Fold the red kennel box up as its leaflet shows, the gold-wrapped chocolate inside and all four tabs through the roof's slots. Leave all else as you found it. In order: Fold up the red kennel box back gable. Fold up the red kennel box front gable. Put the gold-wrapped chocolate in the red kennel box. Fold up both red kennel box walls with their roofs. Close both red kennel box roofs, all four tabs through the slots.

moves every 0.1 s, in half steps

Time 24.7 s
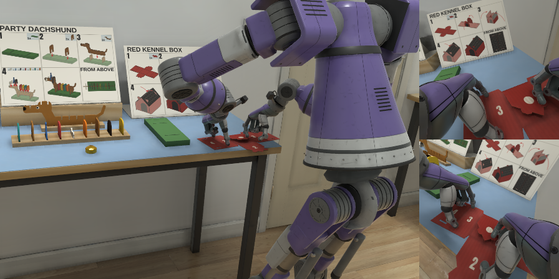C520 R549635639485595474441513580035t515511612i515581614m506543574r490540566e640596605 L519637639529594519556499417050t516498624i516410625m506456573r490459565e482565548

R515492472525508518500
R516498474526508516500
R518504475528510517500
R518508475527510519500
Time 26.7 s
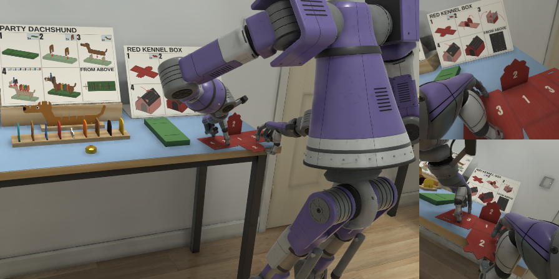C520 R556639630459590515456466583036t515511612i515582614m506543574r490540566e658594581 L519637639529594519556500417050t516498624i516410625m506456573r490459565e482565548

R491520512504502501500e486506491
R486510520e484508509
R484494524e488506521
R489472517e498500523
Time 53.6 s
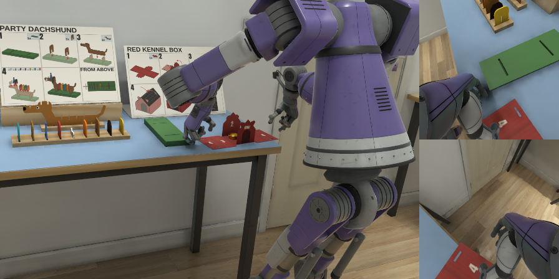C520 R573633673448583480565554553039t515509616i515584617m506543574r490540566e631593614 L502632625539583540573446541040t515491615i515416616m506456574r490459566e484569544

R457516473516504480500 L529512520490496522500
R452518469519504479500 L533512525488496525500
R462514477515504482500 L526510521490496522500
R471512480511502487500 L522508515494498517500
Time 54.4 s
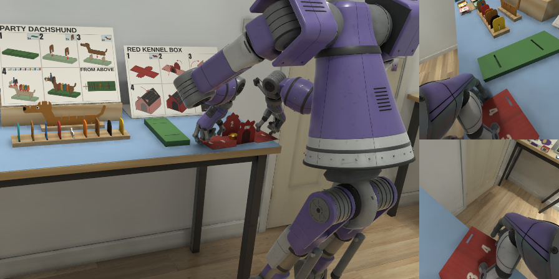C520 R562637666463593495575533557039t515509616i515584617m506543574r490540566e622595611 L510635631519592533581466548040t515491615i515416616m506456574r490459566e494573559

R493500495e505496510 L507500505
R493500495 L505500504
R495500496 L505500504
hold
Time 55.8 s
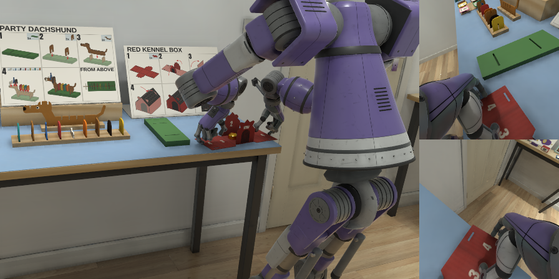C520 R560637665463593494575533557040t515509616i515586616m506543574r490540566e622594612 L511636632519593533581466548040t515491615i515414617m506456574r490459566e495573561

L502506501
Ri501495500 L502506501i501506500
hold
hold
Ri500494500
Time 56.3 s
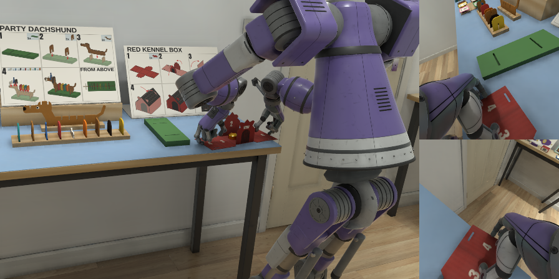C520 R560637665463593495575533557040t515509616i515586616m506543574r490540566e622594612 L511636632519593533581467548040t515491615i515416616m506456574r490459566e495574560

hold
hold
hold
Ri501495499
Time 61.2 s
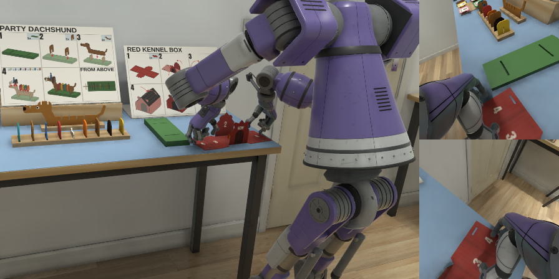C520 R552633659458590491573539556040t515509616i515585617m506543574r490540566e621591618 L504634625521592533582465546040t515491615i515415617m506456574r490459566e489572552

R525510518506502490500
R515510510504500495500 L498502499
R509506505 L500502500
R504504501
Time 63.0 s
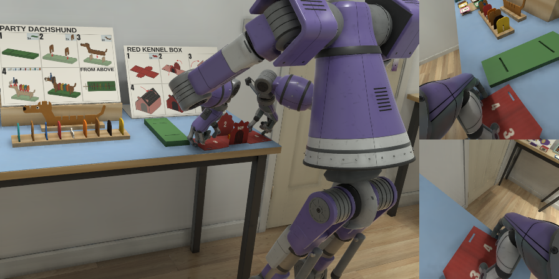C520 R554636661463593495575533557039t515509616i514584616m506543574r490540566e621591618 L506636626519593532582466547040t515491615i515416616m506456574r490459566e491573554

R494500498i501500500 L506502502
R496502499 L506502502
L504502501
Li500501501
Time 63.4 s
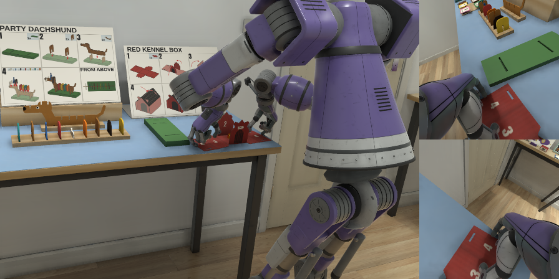C520 R553636661463593495575533557040t515509616i515586616m506543574r490540566e620591618 L506636626519593532582467547040t515491615i515414616m506456574r490459566e491573554

R498500499 Li500502501
Ri500498501
Li500502501
hold
L504502501i501503500
R498498499i500497500 L504498501
R496494499 L504494501
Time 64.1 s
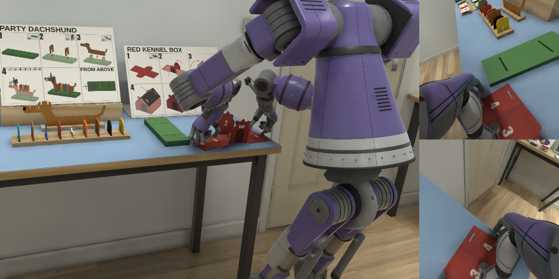C520 R553636661463593495575533557040t515509616i515585617m506543574r490540566e620591618 L506636626520593532582466547040t515491615i515415617m506456574r490459566e491573554

R496490499 L503490503i500503500
R498488499i500497500 L501488503
R498488499 L503486503
R498488499 L502488501
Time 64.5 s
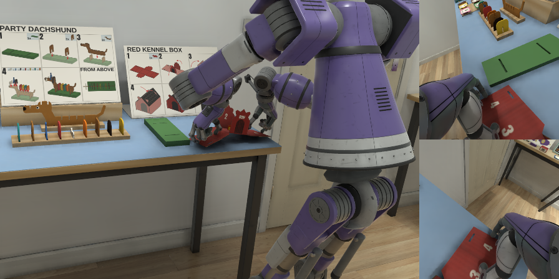C520 R553633661462593495575533557039t515509616i515584617m506543574r490540566e620591618 L507633627520592532581466547039t515491615i515416617m506456574r490459566e491573554

Ri501498499 L502494501
hold
hold
R502498501495498509500 L503504503495498509500
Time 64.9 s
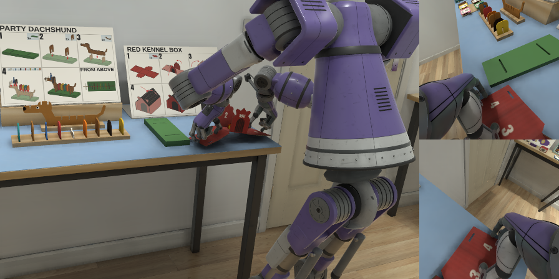C520 R552633661462592495575534557039t515509616i516584616m506543574r490540566e620591618 L507633627519593532582466547039t515490615i515416617m506456574r490459566e491573554

R506496502490496515500 L503506503489498517500t499501500
R509498504487496518500 L505508504488496521500
R509498504486496520500i500497500 L505508504487496523500
R507500503488496519500 L505510504484496524500
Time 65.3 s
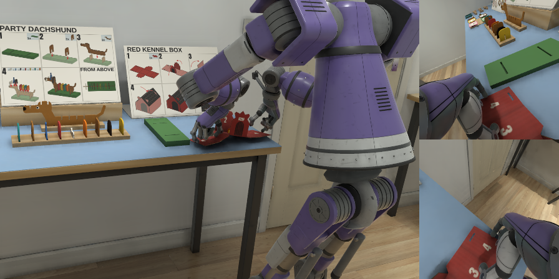C520 R554632661450585485568549555040t515509616i515585616m506543574r490540566e625591618 L507635627505597524584483552040t514491615i515415617m506456574r490459566e495574561

R505500504489496517500 L503510503485496522500
R506500502491498514500 L503510503485494522500
R504498501494498510500 L505508504488494521500
Ri499497500 L505508504488496519500t501500500i500503499
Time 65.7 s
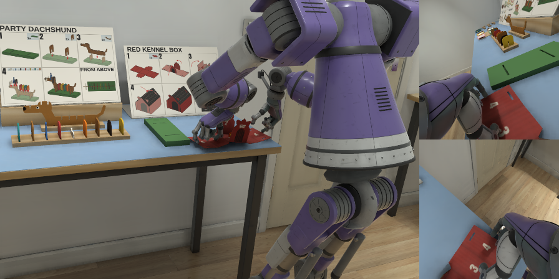C520 R555631661443580480562558553039t515509616i515584616m506543574r490540566e628592617 L507637627490598514583501556041t514491615i515414617m506456574r490459566e502574568

R498502499 L505508504489498517500
Li500504499
hold
Ri501496500 Lt500500501i500506500
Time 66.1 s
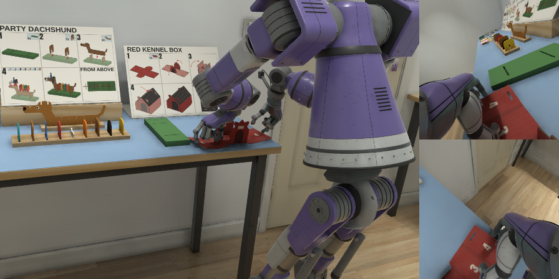C520 R554631662443580480562558553040t515509616i514585616m506543574r490540566e628592617 L507637628484598510583508556041t515491615i515414616m506456574r490459566e506575572

hold
L502502501
Li501507499
hold
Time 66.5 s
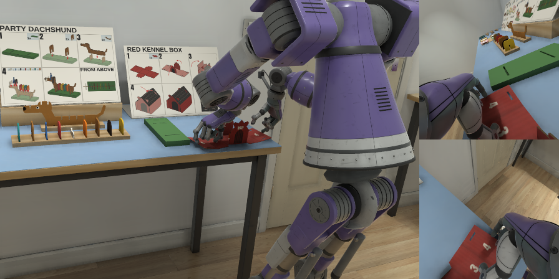C520 R555631662443580480562557553040t515509616i515585616m506543574r490540566e628592617 L507637628484598510583508556041t515491616i515414616m506456574r490459566e506575572

hold
Li501508499
Ri501495500 L502500501t500500499
R497496497 L504496501e496494505
R495492496501500498500 L504490501501500496500i501508499
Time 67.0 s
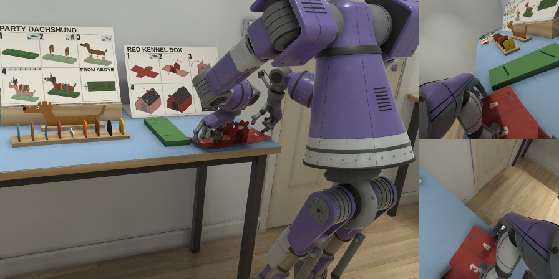C520 R555631661443580480562557553040t515509616i515585616m506543574r490540566e628592617 L507637627484598510583508556040t515491615i515415616m506456574r490459566e506574572

R493490495 L504484501505500493500
R491488495501500498500 L504482501506502490500
R493488495501502496500 L504484501509504486500
R494492498i500496500 L502488501509502488500
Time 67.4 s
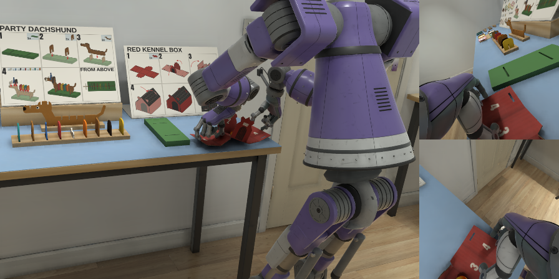C520 R554629661445581481563556554039t515509616i516583616m506543574r490540566e627592618 L508634628490598515584500555038t515491615i515419616m506456574r490459566e502573570

R496496499501500498500 L500494500i500503500
L502498501501500498500i500502500
R498500499i500498500 Lt500500501i500501501
Ri499499500 Li500501501
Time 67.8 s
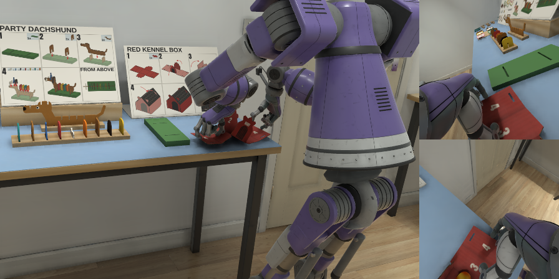C520 R553628661446582481564555554038t515509616i515582616m506543574r490540566e626591618 L508633628493598517584497555038t515490615i515419616m506456574r490459566e501573568

Li500500501
Ri500501500 Li500498500
Ri500503500 Li500496499
Lt508496501i500492500m500501502
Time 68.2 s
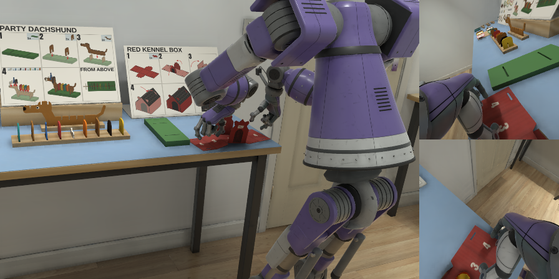C520 R553628661446582481564555554039t515509616i515583616m506543574r490540566e626591618 L508633628493598517584497555039t515491616i515417617m506456574r490459566e501573569

Ri500502500 Lt535479500i501477500m499499520r500501510
Lt552458490i504461496m497464548r498488538
Lt546440474i510452482m497410537r495443552
Lt516435463i509466481m499397501r493403522
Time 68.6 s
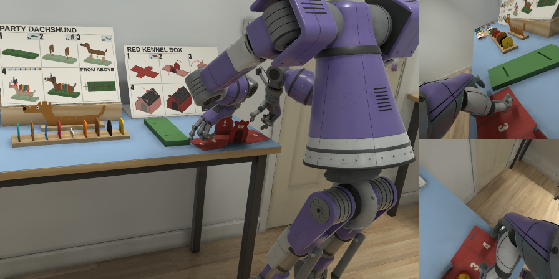C520 R553628661446582481564555554039t515509616i515584616m506543574r490540566e626591618 L508633628493598517584497555040t570450607i520374611m503416626r487443609e501573569

Lt489447467i507484487m501432478r496418494
Lt487472481i503494494r499459482
Lt490489493i499504504m501498498
Lt495508507i492528522m500526516r500512508
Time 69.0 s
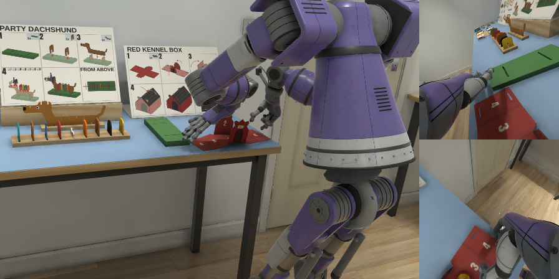C520 R553628661446582481564555554039t515509616i515584616m506543574r490540566e626591618 L508633628493598517584497555031t563400574i526358599m504349605r483362604e501573569

Lt489523514i490562530m500579515r502556516
Lt479537511i493576520m501598477r506590488
Lt467543498i499560505m502570456r506575455
Lt474531494i501531497m502525462r506536454
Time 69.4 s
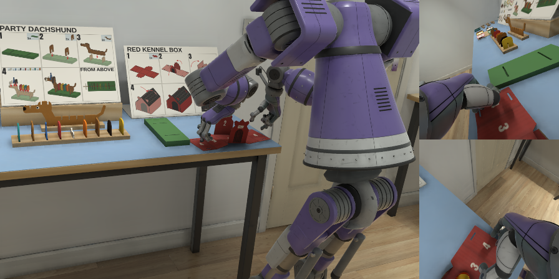C520 R553628661446582481564555554039t515509616i515584616m506543574r490540566e626591618 L508633628493598517584497555000t538436587i516437628m505452593r489453594e501573569

Lt484519494i500509498m501504486
Lt493508497i500502499m500502493r500501493
Lt497504498i501505499m500501495r500500494
Rt509504502i500505501m500500502
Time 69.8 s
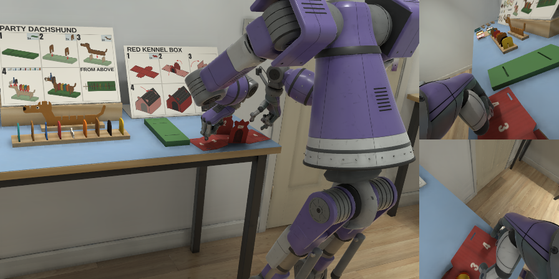C520 R553628661446582481564555554039t515509616i515584616m506543574r490540566e626591618 L508633628493598517584497555000t522455581i517448626m506457576r490460569e501573569

Rt534520501i502519502m499503520r500499510
Rt552542490i506542493m498538548r498514540 Li500502499
Rt546560474i509547483m498591536r494561552
Rt517566463i509534481m499598505r493601518
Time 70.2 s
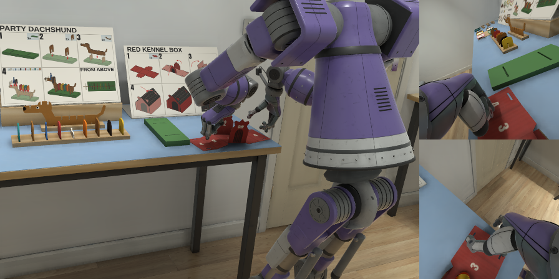C520 R553628661446582481564555554042t570549607i520627611m504586625r488558611e626591618 L508633628493598517584497555000t521456580i517452624m506457574r490460566e501573569

Rt488554467i506515488r495586487
Rt485529480i503506494m500520489
Rt488511494i499496504m500502498
Rt495493507i493472522m500471515r500488509
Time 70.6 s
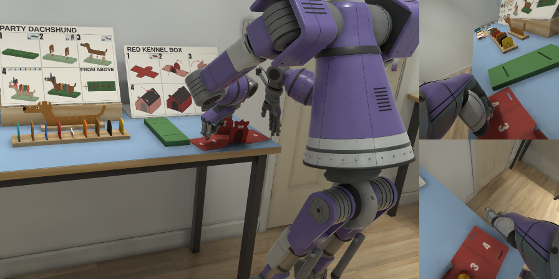C520 R553628661446582481564555554027t562601574i526642599m504644611r483644599e626591618 L508633628493598517584497555000t521456580i517452624m506457574r490460566e501573569

Rt491478513i491439530m500427509r503444522
Rt482464511i494422519m502407472r506407496
Rt470457500i498441505m502433455r507419455
Rt473465496i500470497m502476462r504459451
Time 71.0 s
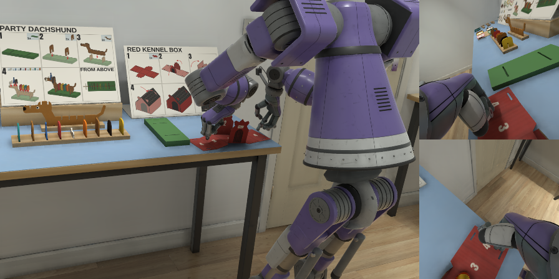C520 R553628661446582481564555554000t540566587i517562628m505547592r489548596e626591618 L508633628493598517584497555000t521456580i517452624m506457574r490460566e501573569

Rt482479494
Rt493493497i500496499m500499494r500499493
Rt496498497i500496499m500500496r500500496 L498500499
R496498499t499499498i500497499 L486496491502502490500
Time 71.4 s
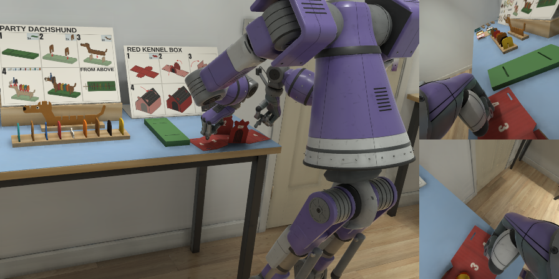C520 R553628661446582481564555554000t523545582i517550625m506544576r490540568e626591618 L508633628493598517584497555000t521456580i517452624m506457574r490460566e501573568

R491496495498500499500t499499498 L467488479507504477500
R483494489495500496500t499499499 L454484470511506470500
R477492483491500495500 L455486468516506470500e436482422
R464488478490500494500t499500500e460492510 L458490471518504470500e443480420
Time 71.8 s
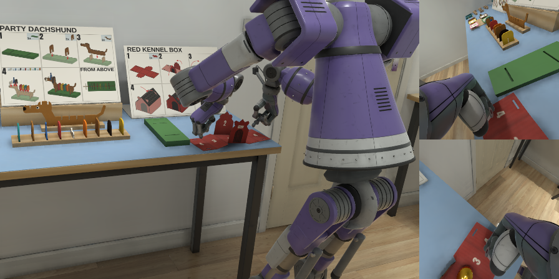C520 R550627658447582478565555552000t521544581i517548624m506544575r490540567e622591618 L501630623512596524583477551000t521456580i517452624m506457574r490460566e490571556

R455486472490500494500e453486516 L461494474518504470500
R441488465488500491500e446478524 L464502478518504470500
R431492457488500487500e437470530 L469508482520506471500
R424498452486500486500e430462531 L478514485517506472500
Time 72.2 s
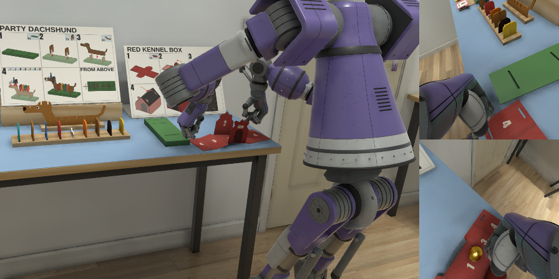C520 R539625651453583472569555547000t521544580i517548624m506544575r490540567e611587622 L495630619532588536578454544000t521456580i517452624m506457574r490460566e482568540

R426504453488500487500e430458527 L485514490516504476500
R432510459492500488500e436462521 L491514495512502481500
R446514467497500492500e446470512 L497512497508502490500
R462518477e464480504 L500506500504500495500
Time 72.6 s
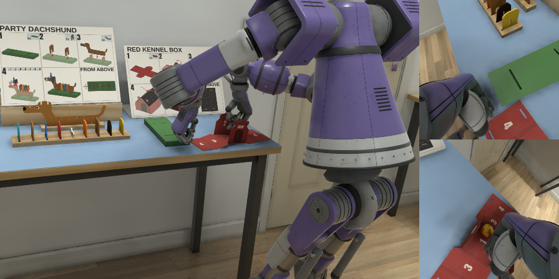C520 R526627642460586467574551544000t521544580i517548624m506544575r490540567e598580626 L493633617544580542572441537000t521456580i517452624m506457574r490460566e480567533

R476520484500500500500e478488500
R490526492e491496501
R497528497e497498503
R499528502e499500502
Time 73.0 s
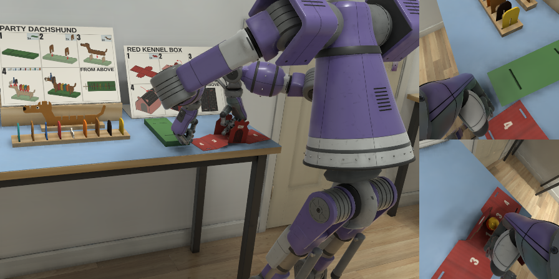C520 R522632639460586467574551544000t521544580i517548624m506544575r490540567e595578627 L493633618544579543571440537000t521456580i517452624m506457574r490460566e480567533

R500526500
R500522500
R500516500
R500512500i500499500
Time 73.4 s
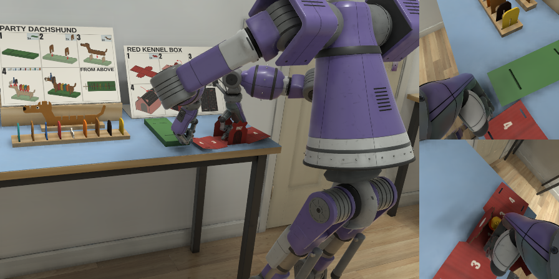C520 R522637640460586467574551544000t521544580i517547624m506544575r490540567e595578626 L493633618544579543571440537000t521456580i517452624m506457574r490460566e480567533

R500508500
Ri500501500
R500504500i500502501
hold
hold
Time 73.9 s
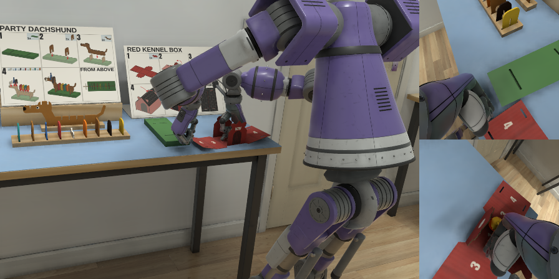C520 R522637640460585467573551544000t521544580i518545623m506544575r490540567e595578626 L493633617544579543571440537000t521456580i517452624m506457574r490460566e480567533

L503510503499500502500
Ri499504501 L507520505499500504500
L510522506497500503500
L512516509497500503500
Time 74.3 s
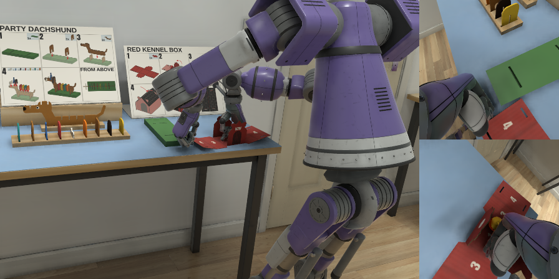C520 R522638640460585467573552544000t521544580i518544623m506544575r490540567e595578626 L494636618543580542572442538000t521456580i517452624m506457574r490460566e482569535

L512510509
Ri499505502 L514504509
Ri499506502 L517502511
L518498513
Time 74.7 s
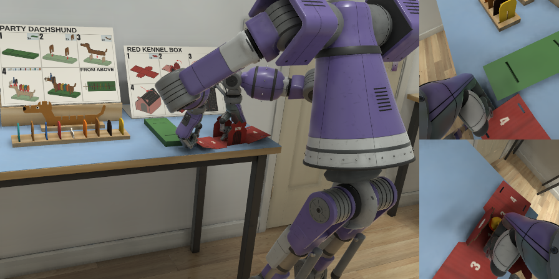C520 R522637640460585467573552544000t521544580i518545624m506544575r490540567e595578626 L497637620542581541573443538000t521456580i517452624m506457574r490460566e483570537

Ri498507502 L516482515503500499500i499497501
L510466512504500495500
Ri498508502 L512452513506502490500i499497501
L517448517507502488500i500498501
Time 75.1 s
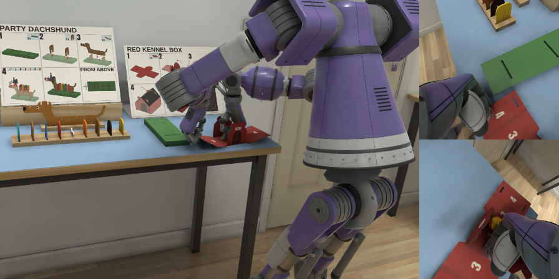C520 R522637640460585467573552544000t521544580i518545624m506544575r490540567e595578626 L500631623545578543571439537000t521456580i517449625m506457574r490460566e483570538

L522450521509502488500i500498501
Ri498509503 L522460521507502488500i500501500
L516476515i500503499
L510486508
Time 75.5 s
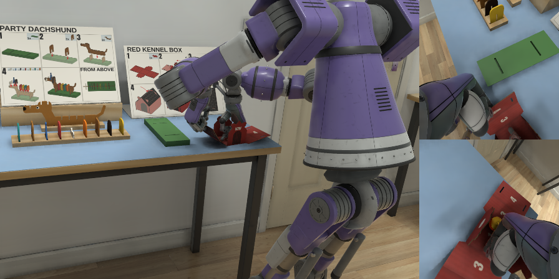C520 R522637640460585467573552544000t521544580i518546624m506544575r490540567e595578626 L504623627551573546566433533000t521456580i517448626m506457574r490460566e482569540

R501504498i498510503
L500502500i500502500
Ri498510503 L488514493499500502500e494494493
L476526484497500507500
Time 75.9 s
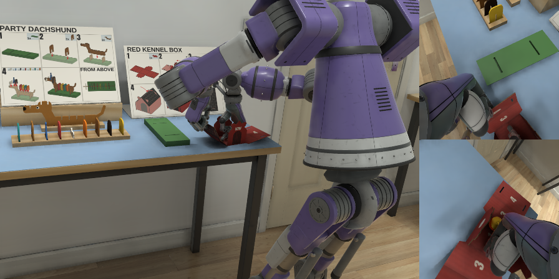C520 R522637640460585467573552544000t521544580i517547624m506544575r490540567e595578626 L504623627551573546567433533000t521456580i517451625m506457574r490460566e482568540

L469534482493498512500i500501500
Ri498510503 L470536482491498514500
Ri498511503 L479532488491498512500
Ri498510503 L486528491494498510500
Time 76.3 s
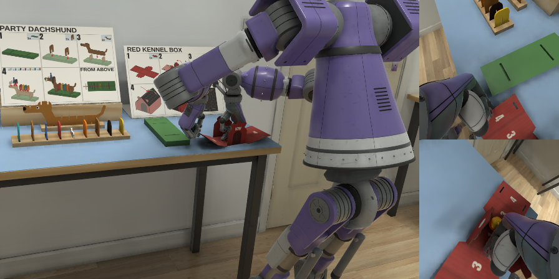C520 R522637640460585467573552544000t521544580i517547624m506544575r490540567e595578626 L498630623544579542571441537000t521456580i517452625m506457574r490460566e482569539

Ri498511503 L493516495
hold
L500500500
hold
R503500499
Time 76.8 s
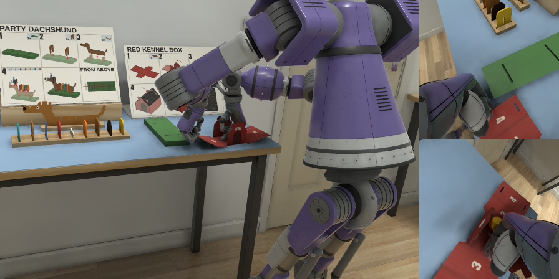C520 R522637640460585467573552544000t521544580i517547624m506544575r490540567e595578626 L497632622542581541573443538000t521456580i517452625m506457574r490460566e483569539

R503476499
R502448501i498508502e502482522
R499420502i500501500e504464540
R502408501i501494498e504462540
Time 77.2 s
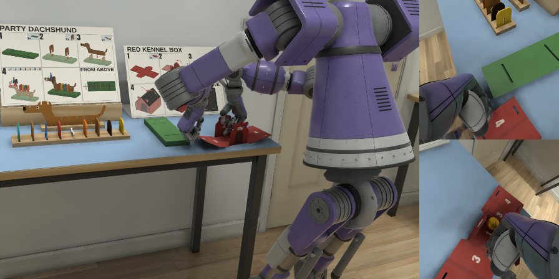C520 R522627640460586467574551544000t521544580i516556627m506544575r490540567e596575630 L497632622542581541573443538000t521456580i517452625m506457574r490460566e483569539

R509408493501498503500i501492498e515478529
R519422488505498510500i501495499e529496520
R534454479510498519500i500497499
R549482472514500525500 L500500500
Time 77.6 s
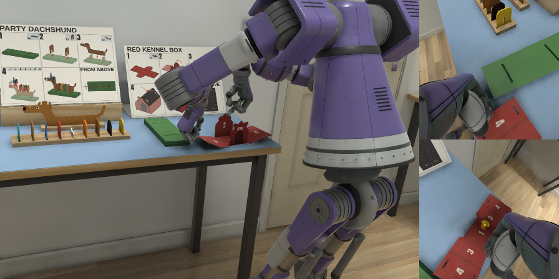C520 R526612637454584471569555547000t521544580i517548625m506544575r490540567e603574635 L497632622542581541573443538000t521456580i517452625m506457574r490460566e483569539

R555502468517500528500
R553508467516498530500
R543522471512498524500i500499500
R526536482507498515500
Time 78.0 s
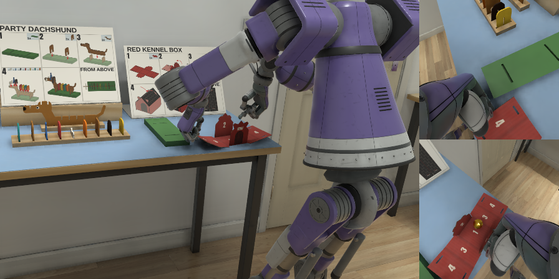C520 R536613631438576479558562554000t521544580i517548625m506544575r490540567e622581632 L498632622542581541573443538000t521456580i517452625m506457574r490460566e483569539

R512540492i500499500
R503532499i500501500e514504497
R499520504500500500500i500501500
R494506510
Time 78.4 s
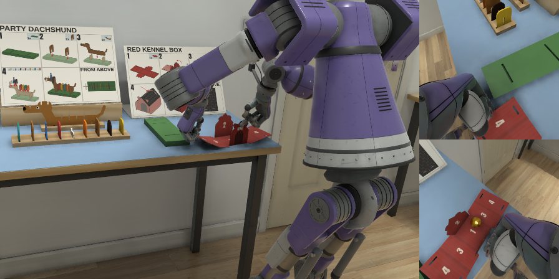C520 R537620631436574480555562555000t521544580i518546624m506544575r490540567e626583630 L497632622542581541573443538000t521456580i517452625m506457574r490460566e483569539

R494500510i500502501
R495498509i500502501
R496500505
hold
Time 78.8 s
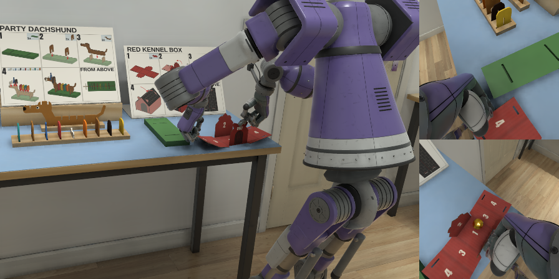C520 R536620633436574480555562555000t521544580i518548625m506544575r490540567e625582631 L497632622542581541573443538000t521456580i517452625m506457574r490460566e483569539

hold
hold
R504492495
R505484493
R499468504499500497500
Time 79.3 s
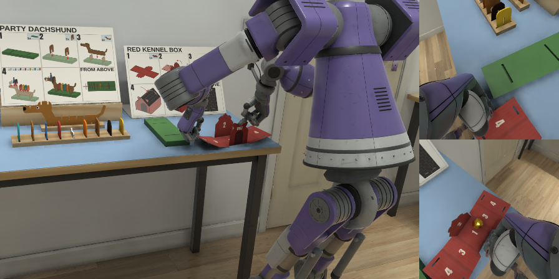C520 R536618632436574480555562555000t521544580i518548625m506544575r490540567e625582631 L497632622542581541573443538000t521456580i517452625m506457574r490460566e483569539

R486456525495500496500
R467464558488498491500
R452486582481498488500e436460533
R445496594477498487500e423450533
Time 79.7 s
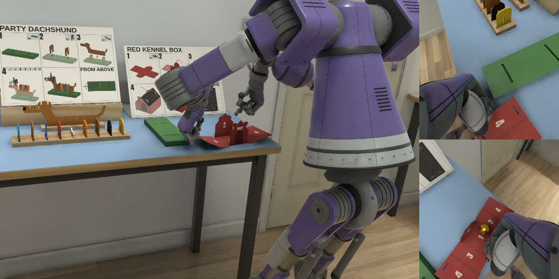C520 R530612642441576474559563551000t521544580i518548625m506544575r490540567e616577636 L498632622542581541573443538000t521456580i517452625m506457574r490460566e483569539

R445500593479498488500e419448527
R458516570485498490500
R474534546492498493500
R490538522497500497500
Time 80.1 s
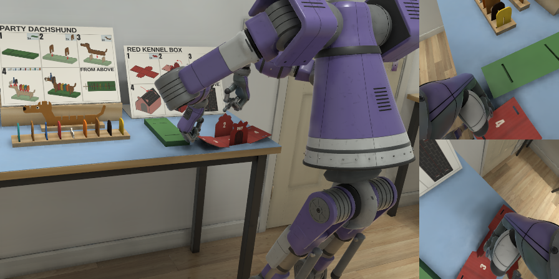C520 R522615656447576463563564544000t521544580i518548625m506544575r490540567e602569639 L497632622542581541573443538000t521456580i517452625m506457574r490460566e483569539

R497532507
R504522495
R506508490
R508500490
